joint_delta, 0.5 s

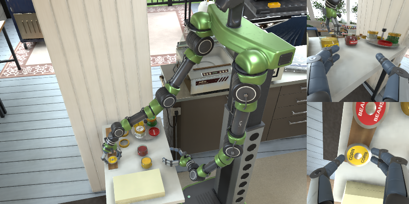R joints -2 28 45 11 -34 164, 676 -187 902, -1 0 -100, -98 -20 1, 61, tips 0 -40 145, 12 39 147, -12 38 147. L joints -34 -4 40 121 -69 -60, 332 -92 898, 68 -73 -1, -73 -68 -1, 88, tips 0 53 146, 12 -52 147, -12 -52 147. Torso joints 831. Base. Camera 764 1060 2336, -23 -74 -63, -94 33 -5

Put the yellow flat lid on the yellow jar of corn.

R440314839492338502497t500502500i500498500m500499500 L500501499500500500499t500500500i500500500m500500500
